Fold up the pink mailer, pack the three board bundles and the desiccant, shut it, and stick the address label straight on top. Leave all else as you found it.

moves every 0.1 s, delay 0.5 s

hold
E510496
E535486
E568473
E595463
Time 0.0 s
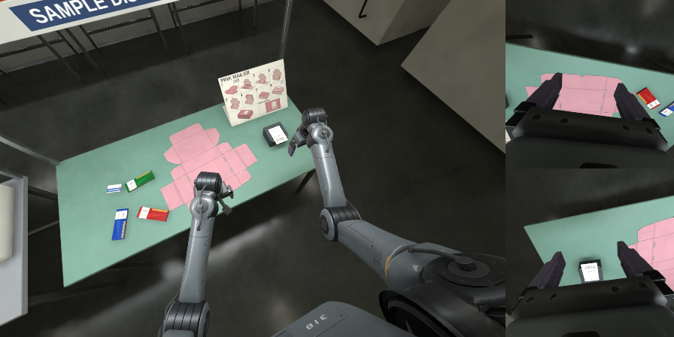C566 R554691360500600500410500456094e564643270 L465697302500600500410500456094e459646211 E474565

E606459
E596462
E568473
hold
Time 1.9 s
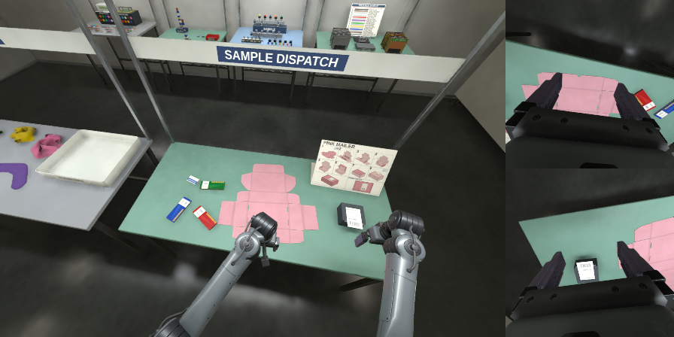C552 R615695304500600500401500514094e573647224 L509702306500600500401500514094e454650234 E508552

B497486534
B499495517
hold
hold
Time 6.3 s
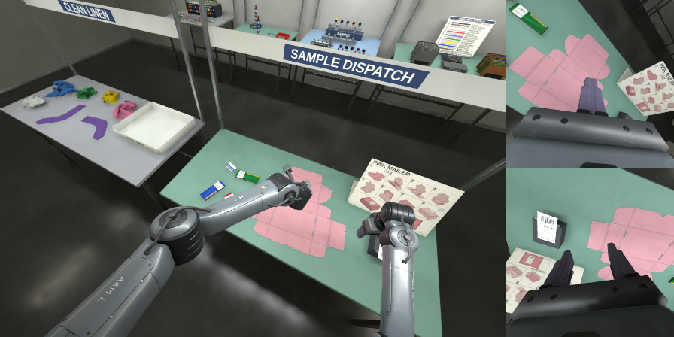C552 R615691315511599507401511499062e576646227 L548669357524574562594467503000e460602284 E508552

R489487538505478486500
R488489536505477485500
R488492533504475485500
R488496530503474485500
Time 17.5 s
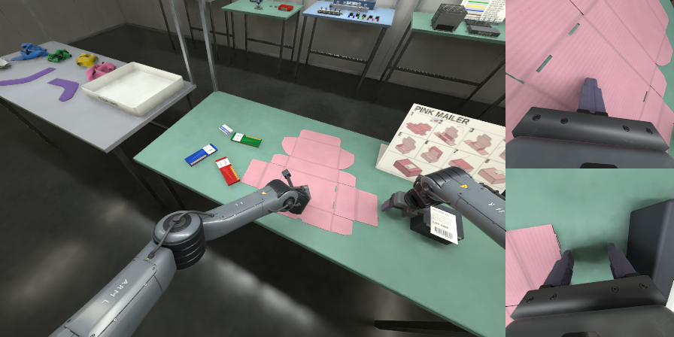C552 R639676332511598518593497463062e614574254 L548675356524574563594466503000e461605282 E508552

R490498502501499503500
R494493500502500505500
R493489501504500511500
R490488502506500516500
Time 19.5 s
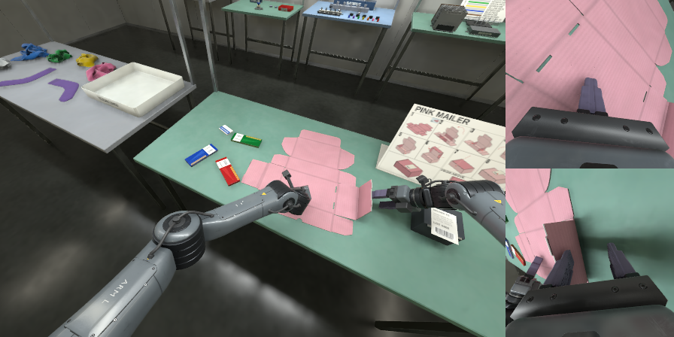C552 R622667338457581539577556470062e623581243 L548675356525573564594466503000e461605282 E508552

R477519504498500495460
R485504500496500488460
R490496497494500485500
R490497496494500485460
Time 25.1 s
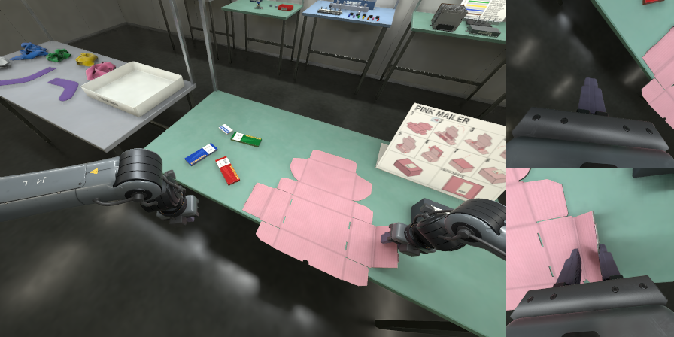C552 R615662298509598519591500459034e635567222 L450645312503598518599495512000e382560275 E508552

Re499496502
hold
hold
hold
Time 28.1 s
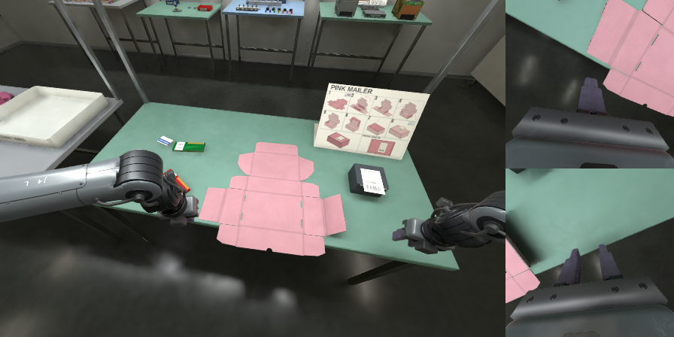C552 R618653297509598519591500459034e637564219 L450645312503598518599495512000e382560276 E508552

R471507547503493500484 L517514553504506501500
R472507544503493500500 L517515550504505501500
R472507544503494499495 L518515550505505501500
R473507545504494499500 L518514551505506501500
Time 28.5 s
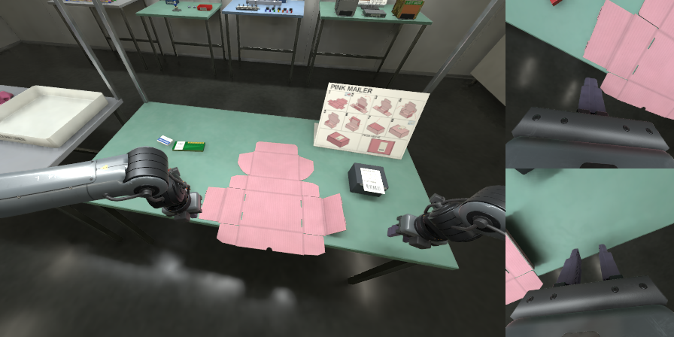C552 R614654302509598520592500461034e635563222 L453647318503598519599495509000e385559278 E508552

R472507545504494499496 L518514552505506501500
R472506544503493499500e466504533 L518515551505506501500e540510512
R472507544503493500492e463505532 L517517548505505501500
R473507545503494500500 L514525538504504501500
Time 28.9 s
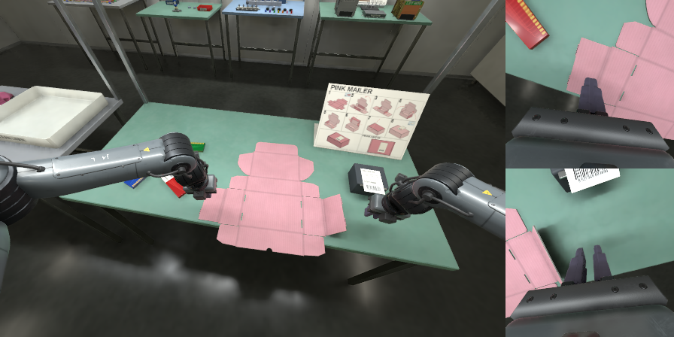C552 R602657322507597524596500471013e626564240 L460654341503597525600497501000e399561286 E508552

R475510541503495499500 L509532524503503500500
R480519531503496499500 L504523511
R487528520502497500500
R494521510501498500500 L500501500
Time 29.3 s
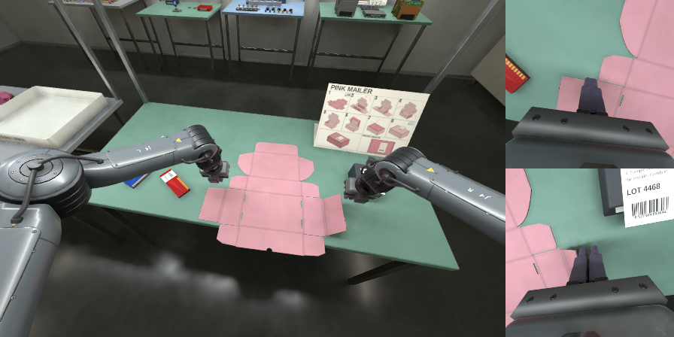C552 R590660342506595529598500480000e612566256 L468660363503595531600499492000e416566292 E508552

hold
hold
hold
hold
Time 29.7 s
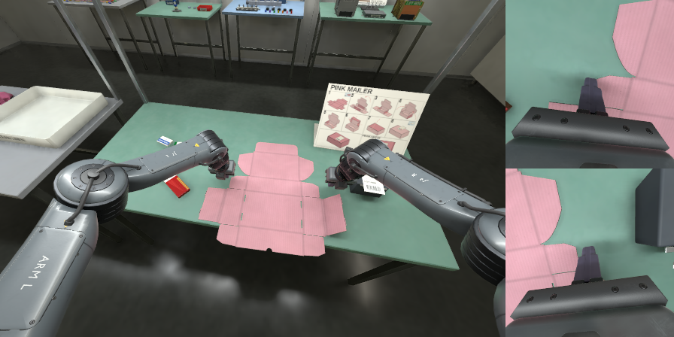C552 R580666358504594533599500488000e595572268 L472670373504594534599500488000e429574294 E508552

hold
L500500501
hold
hold
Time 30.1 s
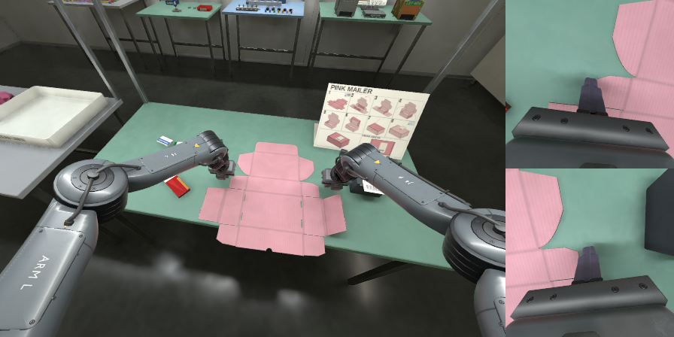C552 R579670360504594534599500489000e591576269 L472670372504594534599500488000e428574294 E508552

hold
R497500495500501500500 L497500499500501500500
R494501492500502500500 L495501498
R494507494 L497506498500501500500
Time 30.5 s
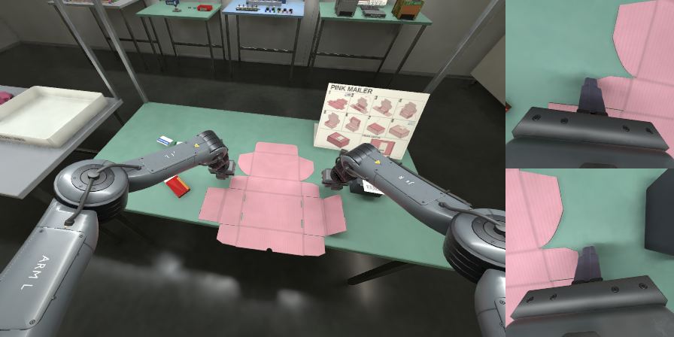C552 R579670360504594534599500489000e591576269 L472670373504594534599500488000e429575294 E508552

R495513498 L502511499
R497515500 L505513499
R496514500 L505513499
R490509501 L503510500
R484502502 L502505500
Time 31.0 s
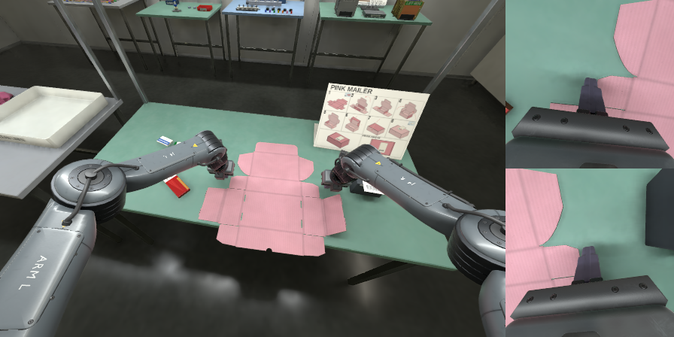C552 R578670358504594534599500487000e592575268 L471670372505594534599500488000e427574294 E508552

R484496502
R491490501501500503500 L500501500
R491484501501499507500
R490481502501499510500
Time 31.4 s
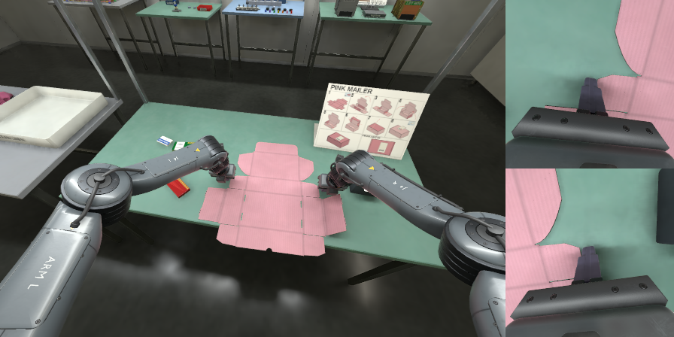C552 R576676358504594534599500487000e590579269 L472675372505594534599500487000e429578294 E508552

R483478503502500512500
R475478503502500513500
R464487504501499511500
R456499504
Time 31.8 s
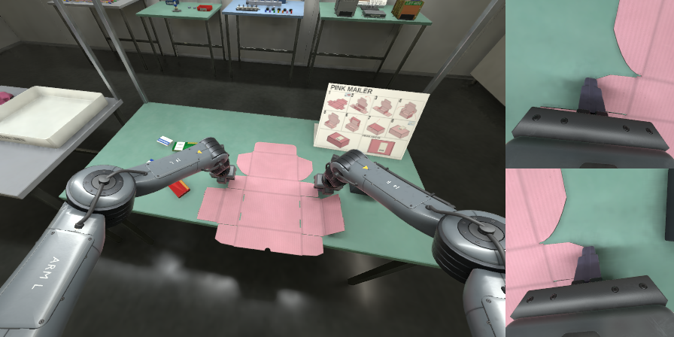C552 R572674358504594534599500486000e589578270 L472676372504594534599500487000e430578294 E508552

R462512504500500498500
R474518503499500492500
R477528501498499489500
R483531500499500489500
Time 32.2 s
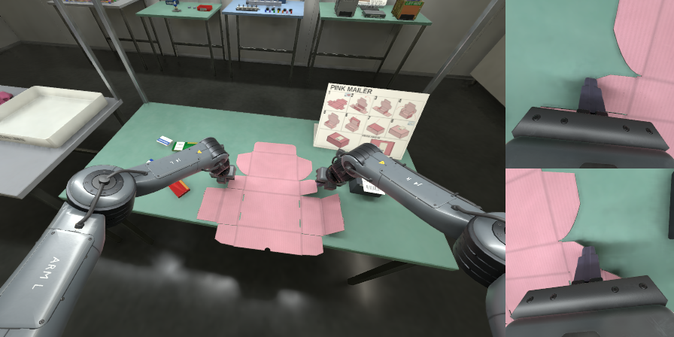C552 R568665359491593536598515486000e595575267 L472676372504594534599501487000e430578294 E508552

R492516500500500491500
R499512499500500494500
R501511498500500497500 L504501499
R501511497 L507500498
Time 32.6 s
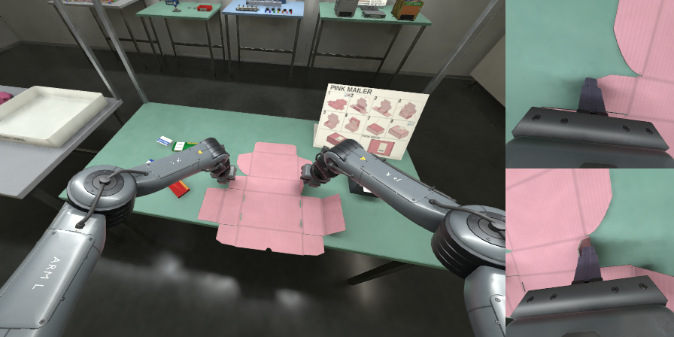C552 R553665361491593535598514487000e585576271 L473676372504594534599500487000e430579294 E508552

L507495498500500499500
R501511497 L507490498500501498500
L507492498500501497500
hold
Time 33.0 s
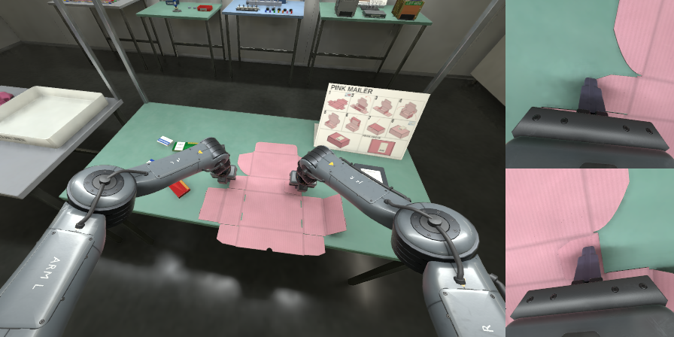C552 R548675361503594534599501487000e573581274 L473676372505594534599500487000e430579294 E508552

L506499498
hold
hold
L509491498499500495500
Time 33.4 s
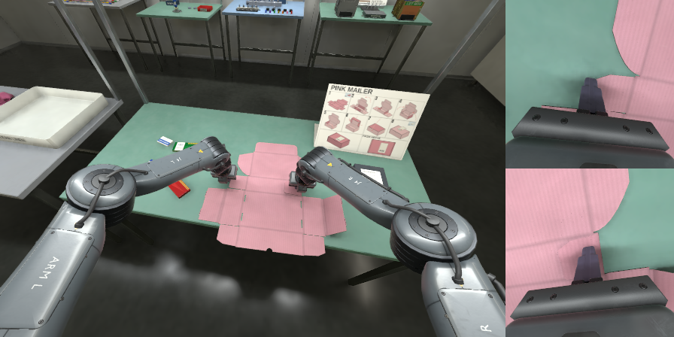C552 R548675361504594534599500487000e573581274 L473674372504594534599500487000e430578294 E508552

L513483497498500491500
L520478496498501487500
L529479495498501486500
L540488493499501489500
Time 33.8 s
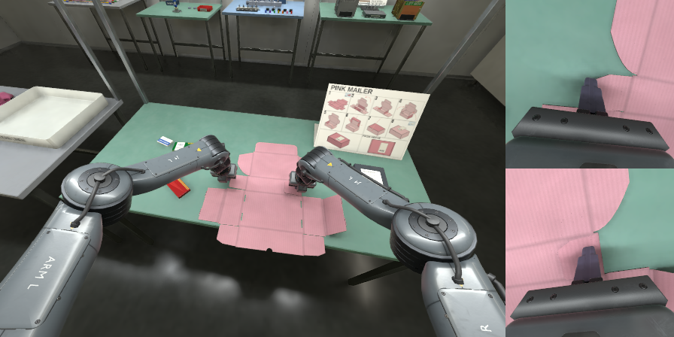C552 R548675361504594534599500487000e573581274 L473673372505594534599499487000e429577294 E508552

L548502491
L537513493500500502500
L526518496501500508500
L522527495502500511500
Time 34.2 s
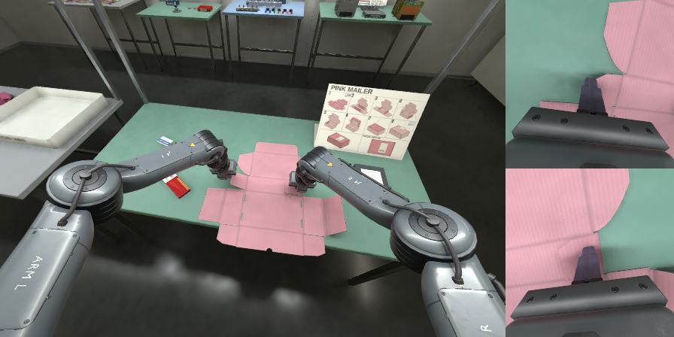C552 R548675361504594534599500487000e573581274 L476667372514594532599489488000e425574293 E508552

L516522496502500511500
L506519498501500509500
R502509497 L500515498501500506500
R505498498 L495498499
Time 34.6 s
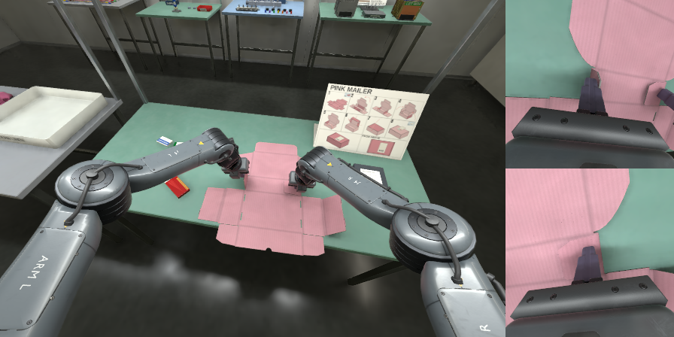C552 R548675361504594534599500487000e573581274 L492664370521593531598482487000e432575294 E508552

R511486498 L489485499
R524480497 L476481502
R534483492499500500500e531482493 L465484500498500501500
R532491466493500501500 L461491475492500501500e456480504
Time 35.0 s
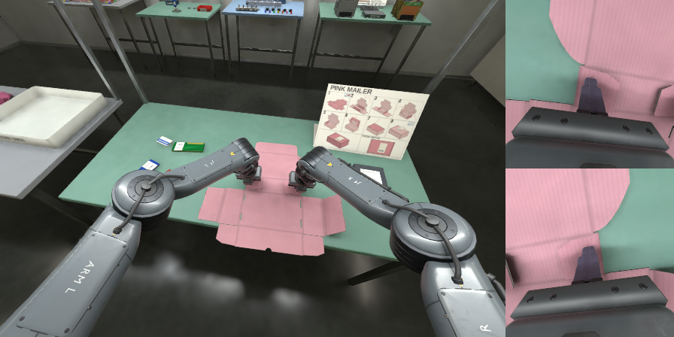C552 R548675361504594534599501487000e573581274 L499674369507594533599497487000e450581292 E508552

R520497439487500502500 L466497445488500501500e447482501
R506500426490500501500e550497476 L474500429490500501500e442494495
R497500424495500500500 L484500427495500501500
R493500426 L488501427
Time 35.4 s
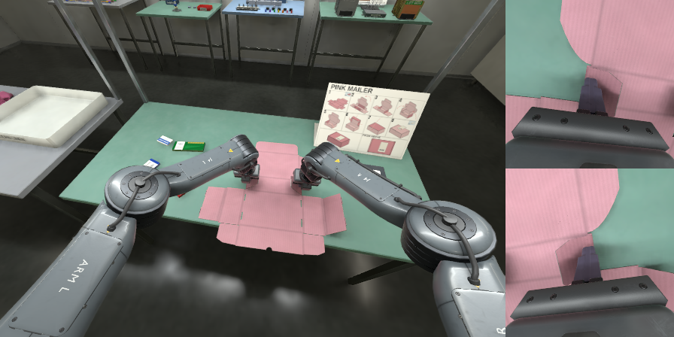C552 R553670360504594534599500487000e578577274 L494670369505594534599500487000e445577293 E508552

R496501429 L487502430
R514507438497500501500 L470507444497500500500
R531512451496500501500 L458511461496500500500
R524509473497500501500 L470508479
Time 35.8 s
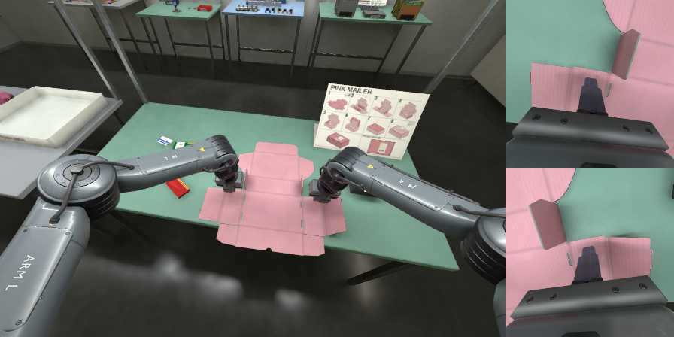C552 R563667338503597522599500487000e598572266 L479667350503597522599500487000e423571293 E508552

R509503491 L490503493
L499500501499500501500
hold
hold
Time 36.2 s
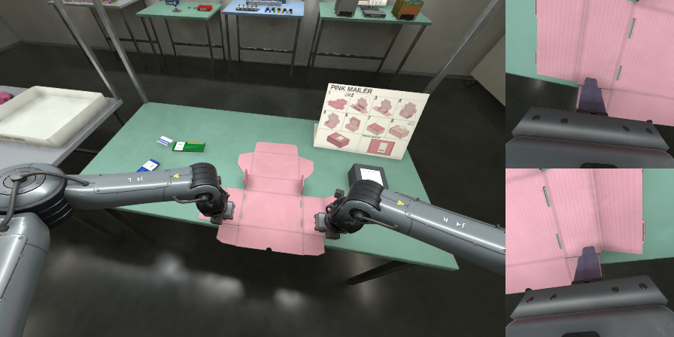C552 R564668308503598520599500487000e615573253 L471668321503598520599500487000e404572289 E508552

L500501500
hold
hold
R499500501
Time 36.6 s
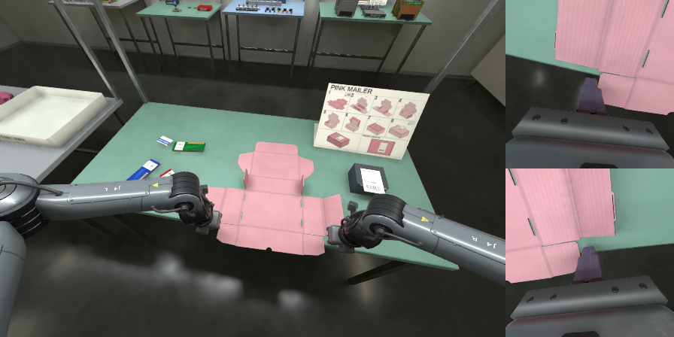C552 R570671301502598518599500487000e621574246 L463670316502598518599500487000e396573285 E508552

hold
hold
hold
R499507501 L502506500
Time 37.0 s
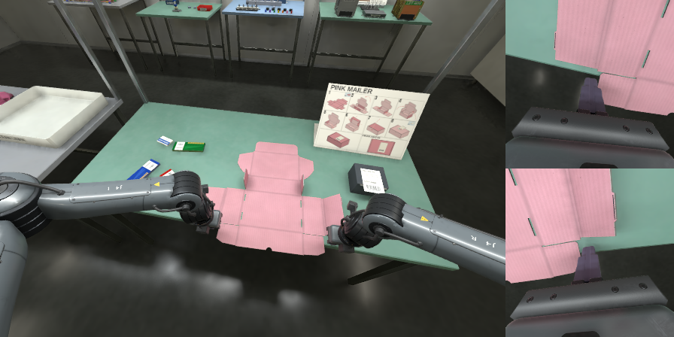C552 R570671301502598518599500487000e621574247 L463670316502598517599500487000e397573285 E508552

R497513501 L503512501
R497515501 L503514501
R495514501e494504506 L504512501
R489509502 L503509500
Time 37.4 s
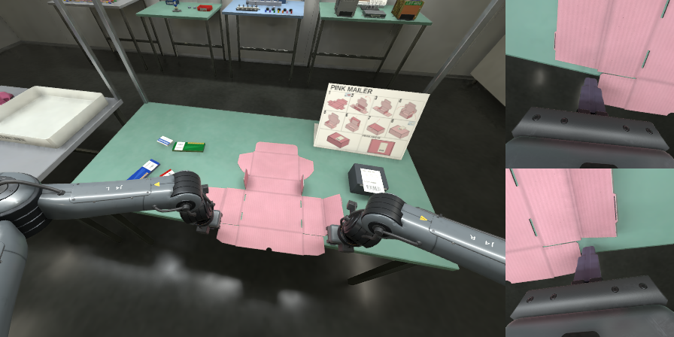C552 R570671302502598518599500487000e621574247 L463670316502598517599500487000e397573285 E508552

R484502503 L503505500
R486496502500500501500
R490490501500500503500 L500501500
R492484501501500507500
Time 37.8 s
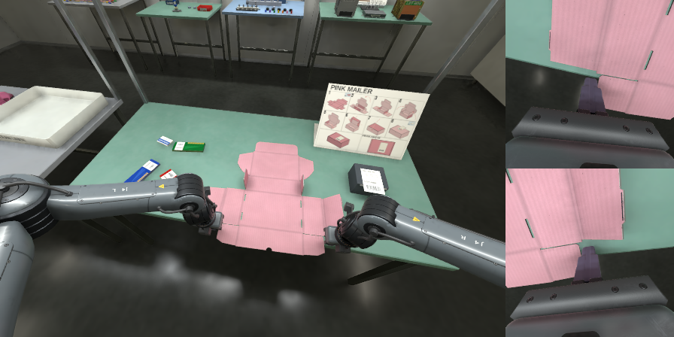C552 R569675302502598517599500487000e620576248 L464675316502599517599500487000e398575286 E508552

R490481501502500510500
R484478502502500512500
R476478503501499514500
R466486504501499511500
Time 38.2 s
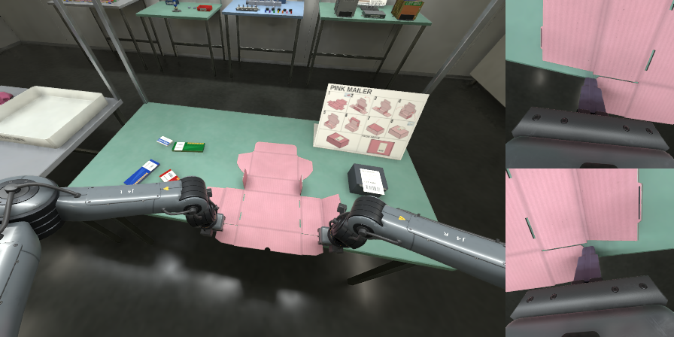C552 R565677303503598517599499487000e616577251 L464677316501599517599501487000e400577287 E508552

R458498505
R462512504500500498500
R472518503499501492500e467505531 L500499500500500499500
R479525502499500490500e462506531
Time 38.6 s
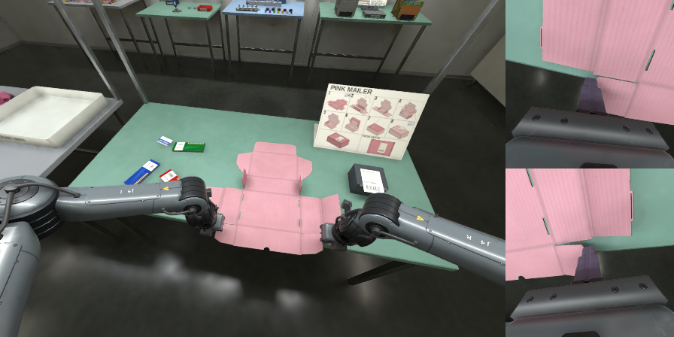C552 R562669303492598519599510486000e621574247 L464677316501598517599502487000e400577287 E508552

R484524502499500489500
R493516500499500491500
R499512498500500494500 L501500500
R502510498 L504500499
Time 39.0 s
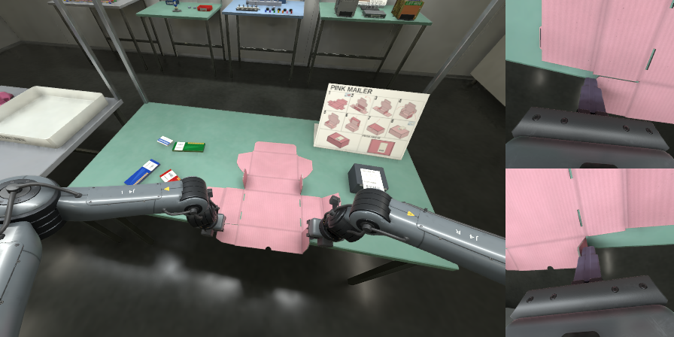C552 R548666305485597519598517487000e616575252 L465678316501598517599501487000e400577287 E508552

R502511497 L506500499
R502511497 L506495499500500499500e502493502
L507488498500501497500e496492499
L509482498499501494500e489492496
